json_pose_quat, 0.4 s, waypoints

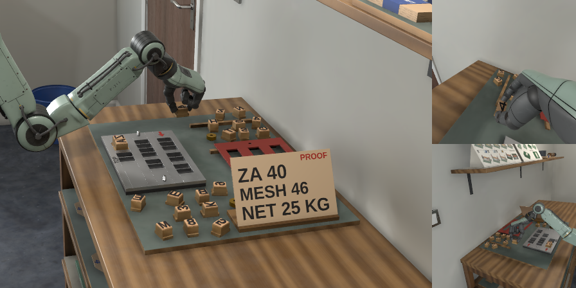R 666 10 86, 8 34 -94, 98 -17 2, 13, tips 20 33 148, 21 77 150, 8 54 76, -13 51 68. Base. Camera -223 -1646 819, 47 78 -41, 87 -50 5
{"arm": {"position": [0.666, 0.010, 0.086], "rotation": [0.104, -0.753, -0.634, -0.143], "gripper": 0.013, "thumb": [0.020, 0.033, 0.148], "index": [0.021, 0.077, 0.150], "middle": [0.008, 0.054, 0.076], "ring": [-0.013, 0.051, 0.068]}, "base": [0.000, 0.000, 0.000]}

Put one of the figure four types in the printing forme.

{"arm": {"position": [0.565, -0.045, 0.089], "rotation": [0.109, -0.745, -0.645, -0.134], "gripper": 0.000, "thumb": [0.021, 0.044, 0.145], "index": [0.022, 0.066, 0.147], "ring": [-0.014, 0.051, 0.067]}, "base": [0.001, 0.000, 0.000]}
